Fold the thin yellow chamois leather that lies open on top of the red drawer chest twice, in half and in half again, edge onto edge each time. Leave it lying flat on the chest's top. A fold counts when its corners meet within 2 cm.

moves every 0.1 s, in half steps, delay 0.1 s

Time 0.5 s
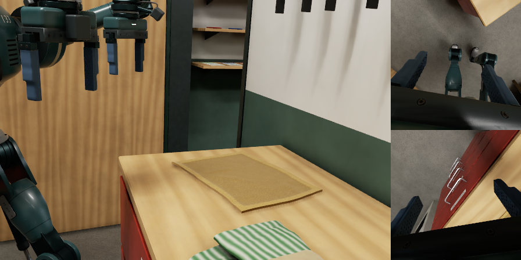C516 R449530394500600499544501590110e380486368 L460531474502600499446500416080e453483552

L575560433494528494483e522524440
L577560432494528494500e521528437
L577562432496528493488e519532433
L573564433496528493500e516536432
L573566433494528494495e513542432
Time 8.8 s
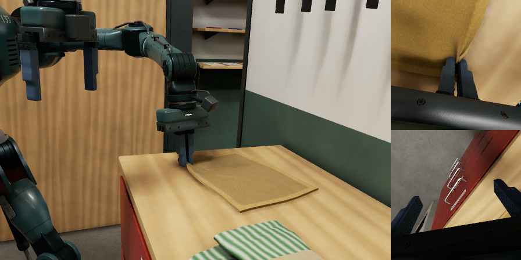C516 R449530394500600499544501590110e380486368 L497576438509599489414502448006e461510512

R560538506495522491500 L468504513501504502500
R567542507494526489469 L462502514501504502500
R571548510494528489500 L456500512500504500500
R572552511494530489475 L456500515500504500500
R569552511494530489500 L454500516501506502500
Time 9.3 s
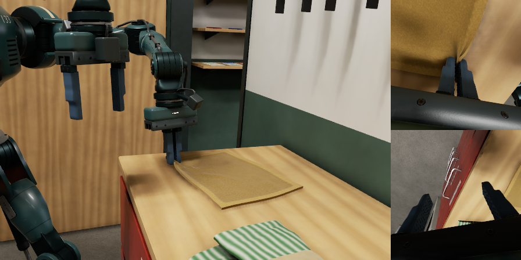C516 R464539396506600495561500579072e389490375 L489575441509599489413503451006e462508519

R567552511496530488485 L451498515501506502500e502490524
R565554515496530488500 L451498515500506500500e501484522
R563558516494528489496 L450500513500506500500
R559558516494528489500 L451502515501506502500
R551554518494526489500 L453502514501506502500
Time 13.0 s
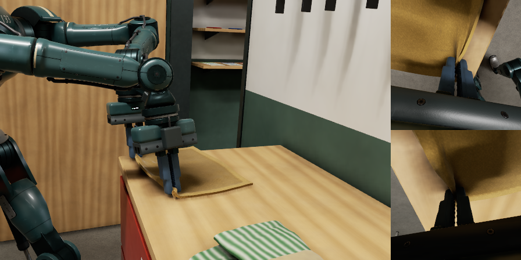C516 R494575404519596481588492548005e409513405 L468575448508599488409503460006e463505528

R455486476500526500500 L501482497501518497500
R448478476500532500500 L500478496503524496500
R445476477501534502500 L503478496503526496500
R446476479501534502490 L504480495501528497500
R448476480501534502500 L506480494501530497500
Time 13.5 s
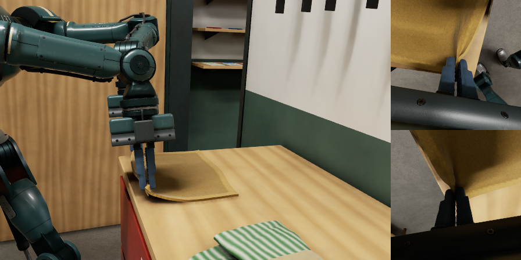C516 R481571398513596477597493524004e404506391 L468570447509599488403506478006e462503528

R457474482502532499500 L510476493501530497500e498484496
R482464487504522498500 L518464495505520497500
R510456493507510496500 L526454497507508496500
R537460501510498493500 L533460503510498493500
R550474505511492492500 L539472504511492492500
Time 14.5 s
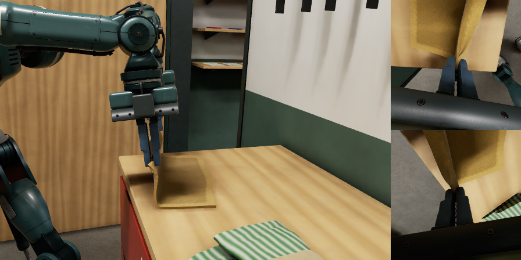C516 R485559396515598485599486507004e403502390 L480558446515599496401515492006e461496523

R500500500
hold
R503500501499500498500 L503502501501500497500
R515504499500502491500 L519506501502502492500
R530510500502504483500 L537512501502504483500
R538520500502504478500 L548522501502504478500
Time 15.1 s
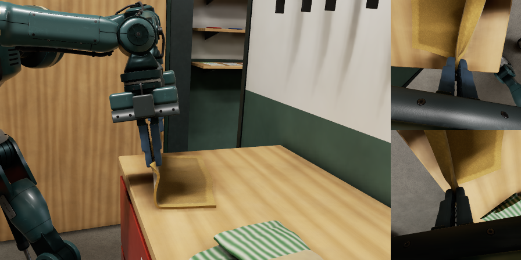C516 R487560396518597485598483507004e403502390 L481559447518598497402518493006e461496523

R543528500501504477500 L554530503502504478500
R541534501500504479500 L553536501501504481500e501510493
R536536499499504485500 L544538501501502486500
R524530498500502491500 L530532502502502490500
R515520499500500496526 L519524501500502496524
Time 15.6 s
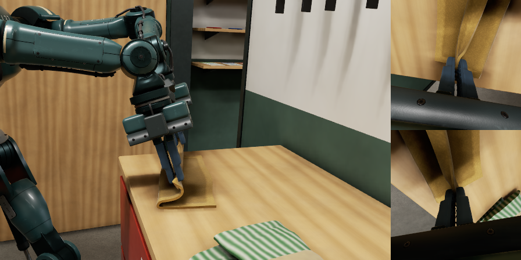C516 R497567396534593485594466504004e404508391 L494567447534594497406534496006e461499521

R509510500501500497500 L510512502
hold
hold
L499498498
hold
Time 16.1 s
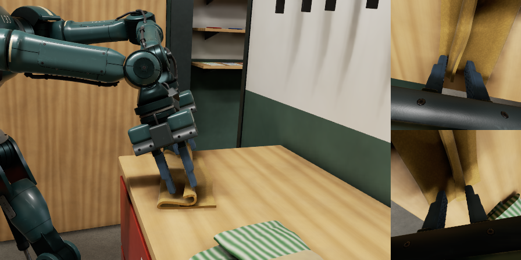C516 R499570396536592485593464503030e405510393 L497570447536593497407536497030e462501521

hold
hold
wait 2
R502470499508508498500 L499472503503512501506
R503446496519518497491 L498446505506526503513
R505446493530530493500 L498442508512544505500
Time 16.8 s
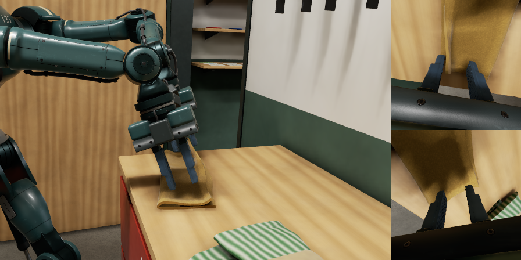C516 R499566396536592487593463498028e405509393 L497566447535593496407535503039e462500521

R509468491539540493488 L497462511514558506504
R511486492545544492500 L498482510515566508500e500492521
R513498495545546492496 L499494512516568509500e500496513
R512506496544546490500 L499502507516570509500e501504506
R512508501544546490500 L499506503515568508503
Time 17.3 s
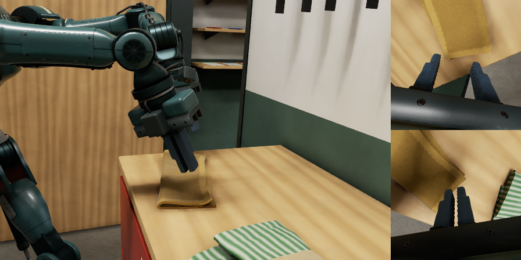C516 R502560394542590507580466451006e403508390 L496559450526596492422526557047e461497527

R511510503546544489500 L500510500515568508500
R512510505546544489500 L499510498517568507500
R511514503544544492500 L499512498517566507500e499504482
R510512506541540492503 L499512498514562506500
R507510505532532492503 L501510497510548506500
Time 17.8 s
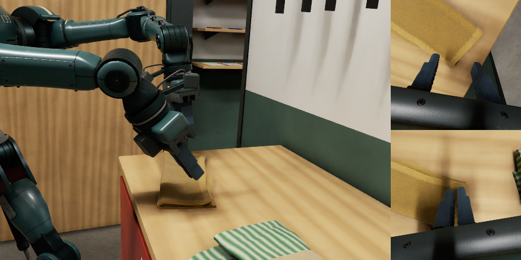C516 R505563395556580522549489414006e399515382 L496562450515599494469511594050e462499524

R504506503522522495500 L501508497507532505500
R503502501 L499504498504518503500
hold
R500500500500500500500
R500500500500500500503
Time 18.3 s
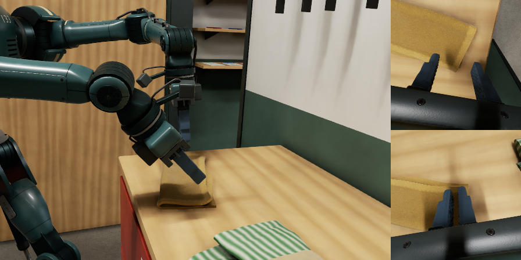C516 R506564395562575525537500407009e396518379 L496563449511599495489506599050e462501522

R500500500500500500503
R500500500500500500495
hold
hold
hold
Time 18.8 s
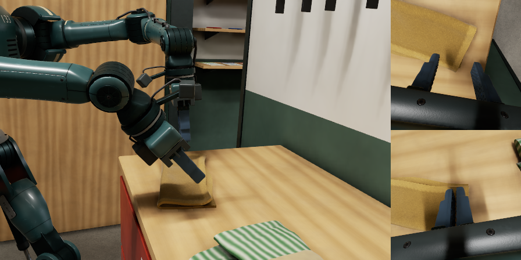C516 R506564395562574525537500407004e396518379 L496563449511599495489506599050e462501522

R500508500 L503508501
R499518503 L504522503502502499500
R500530504 L504536503502504499500
R500540504500502500500 L504546503500506500500
R499540503 L505546504500506500500
R499536503 L504540503
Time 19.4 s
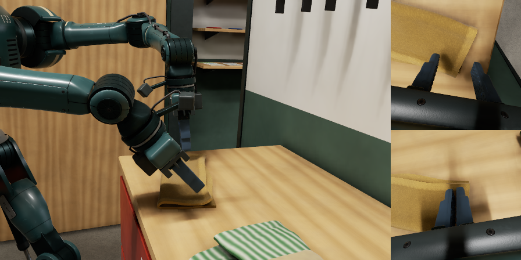C516 R505570396562574524536500407004e396521379 L497570450511599496491505599050e462504522

R501526502 L501526502
R500518500 L500514500
R498518501 L500510500
L502510499
R498516501 L501508497503500501486
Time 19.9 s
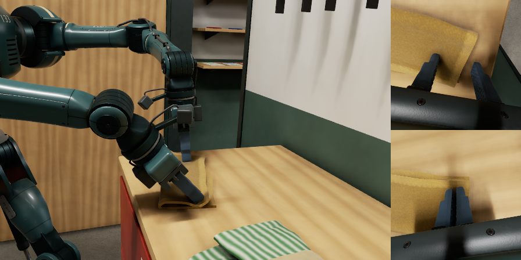C516 R506574396563574524536500407004e396523380 L497575450512599495493506600050e462507522

R500514500 L502508490
L501508486503500501476
L501508486
L502510487501500502490
L502510487501500502490
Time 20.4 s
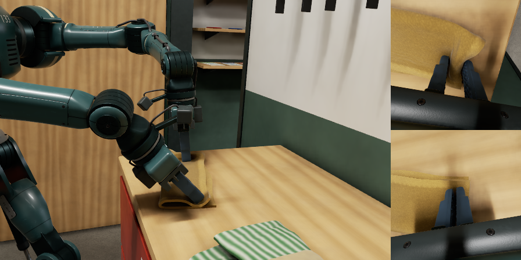C516 R506574396563574524536500407004e396523380 L497575447512599495493506600022e462508519

L502510487503500501491
L502510490503500501494
L502510495501500502495
L503510496
L501510497
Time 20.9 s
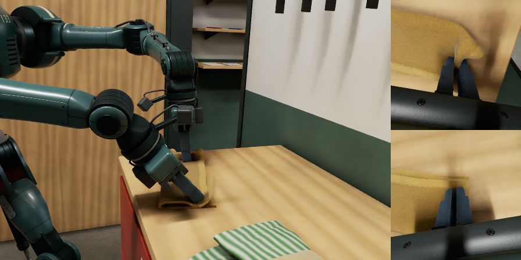C516 R506574396563574524536500407004e396523380 L498575445511599495493506600008e462508516

hold
hold
L502488492496500500500
L501470486488500499500
L503450476481500499500
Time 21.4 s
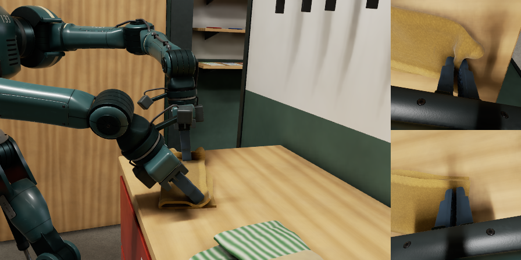C516 R506574396563574524536500407004e396523380 L498573443511599493493508599008e462508516

L504438466477500499500
L504436452474500498500
L505442445471500497500
L505452438471500497500e498490492
L508464439472500499500
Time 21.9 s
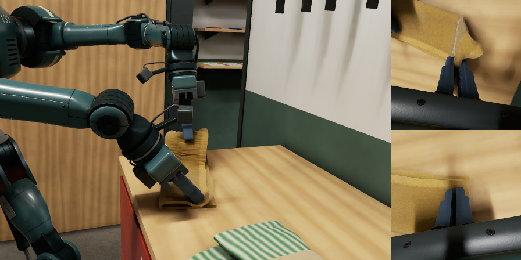C516 R506574396563574524536500407004e396523380 L498558433513595471493530595008e462505518

R497512499 L507480446478500498500
L504490461486500499500
L503496480493500499500
hold
L502502499
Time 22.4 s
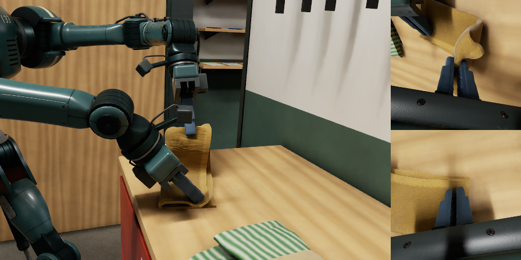C516 R506574396563574524536500407004e396523380 L499553423514590458493543590008e461505515

hold
L502502499498500501500
hold
L502502490497502499500
L501506472497504499500
L500512454496506500500
L499518444493506499500
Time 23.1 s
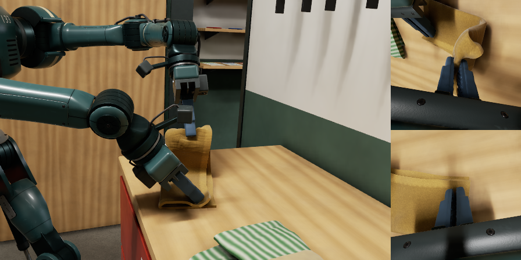C516 R506574396563574524536500407004e396523380 L499554420513589457495544590008e461506513

L500526441493506499500
L501532443493508499500
L501540447493506499500
L502546458496504500500
L503544471
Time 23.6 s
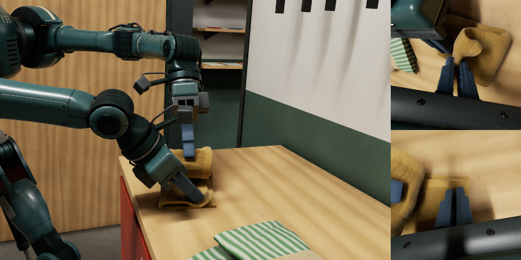C516 R506574396563574524536500407004e396523380 L499561405510587451500549587008e457512499

L500536484497502499500
L501522493
hold
hold
hold
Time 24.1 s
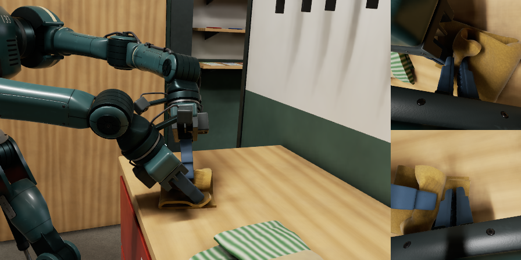C516 R506574396563574524536500407004e396523380 L499568401510586449501551586008e454517493

hold
L502502499
hold
R498506496
R498496492 L502500499
R499486478
R500476462500500500511 L500498500500500500527
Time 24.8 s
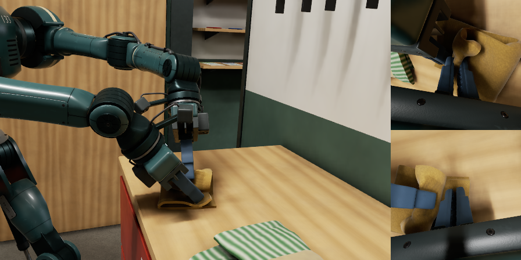C516 R505574395562574524536500407004e396523380 L499568401510586449501551586008e454517493

R499468455 L500498500
R491460457500500500529 L500498500
R472446461 L500496500
R454438466500500500529 L498490501500500500506
R444436476 L497470511e511478517
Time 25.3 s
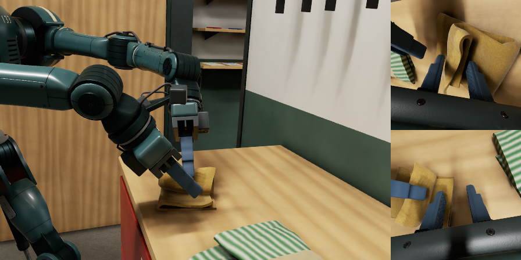C516 R502563384563574524536500407037e393519375 L499568401510586449501551586038e454517493

R442444488500498500518 L492448523500500500506
R451456497 L481432542
R466472500 L472426558500500500507e530456586
R485488501 L465430571e525452593
R496496500 L462436577501500502506e517460595
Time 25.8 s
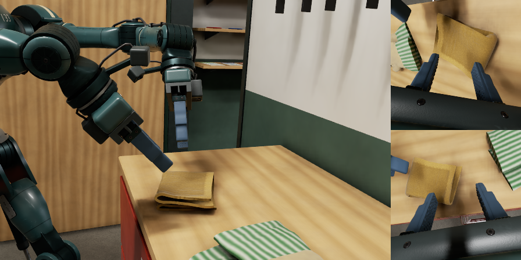C516 R490551382563574525537500407060e380511363 L495552411511586450501551586051e460508507

L460446578e509468593
R500498500 L462452573e503472582
L468466558e500484564
L478476539e498486542
L488490520e498492522
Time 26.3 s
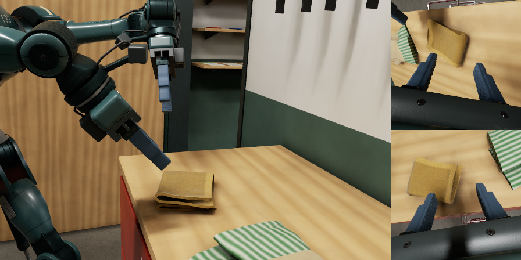C516 R489551382562574525537500407060e380511362 L485539429510586450501550586057e462500529

L497496506501500502503
hold
L499500498
hold
hold
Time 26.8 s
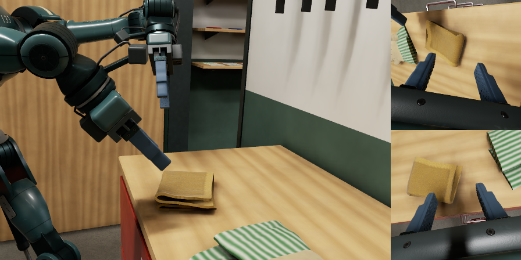C516 R489551382562574525537500407060e380511362 L485538431510586450501550587060e462499532

hold
hold
hold
hold
hold
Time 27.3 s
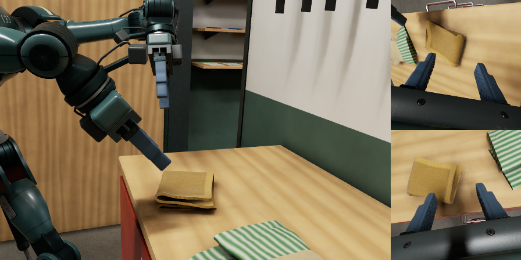C516 R489551382562574525537500407060e380511362 L485538431510586450501550587060e462499532

done
